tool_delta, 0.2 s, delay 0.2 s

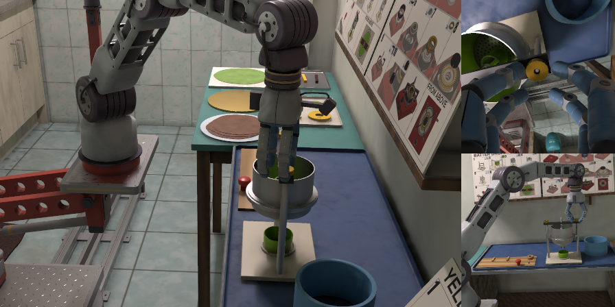R 90 431 876, 0 100 0, -27 0 -96, 31, tips 18 -23 146, 18 23 147, -18 21 146, -18 -20 146. Camera 675, 1 42 91, 100 -2 0

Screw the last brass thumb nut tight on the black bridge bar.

R508514500500500388499t500500500i500500500m500503500r500498500
